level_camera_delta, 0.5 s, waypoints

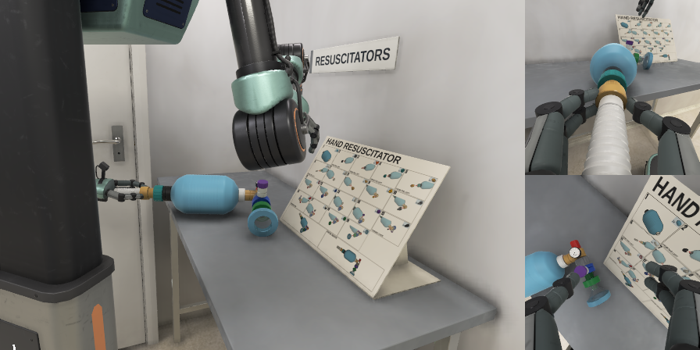R 90 140 882, 15 88 45, 95 0 -32, 88, tips 0 -54 146, 12 52 146, -12 52 147. L -368 333 978, 99 13 8, 7 5 -100, 32, tips 0 24 144, 12 -25 146, -12 -24 146. Base. Camera 396, 1 25 97, 100 -4 0

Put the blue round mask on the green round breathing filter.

R500500500500500500501t500500500i500500500m500500500 L500500500517501501486t500461479i500534484m500530487 B500500500
